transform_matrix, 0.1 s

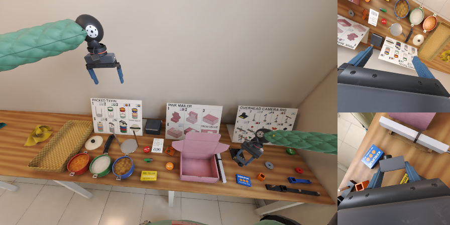R 483 -514 79, -29 45 -85, 85 53 -1, 57. L 698 243 566, 0 0 -100, 0 100 0, 110. Base. Camera 145 -8 865, 72 -5 -69, -7 -100 0
right matrix: -0.441 0.850 -0.286 0.483 0.721 0.526 0.451 -0.514 0.535 -0.007 -0.845 0.079; gripper: 0.057
left matrix: -1.000 -0.001 -0.002 0.698 -0.001 1.000 0.002 0.243 0.001 0.002 -1.000 0.566; gripper: 0.110
base: 0.000 0.000 0.000

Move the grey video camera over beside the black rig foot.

right matrix: -0.194 0.973 -0.122 0.481 0.824 0.229 0.519 -0.557 0.533 0.001 -0.846 0.084; gripper: 0.047
left matrix: -1.000 -0.001 -0.001 0.698 -0.001 1.000 0.001 0.243 0.001 0.001 -1.000 0.566
base: 0.000 0.000 0.001
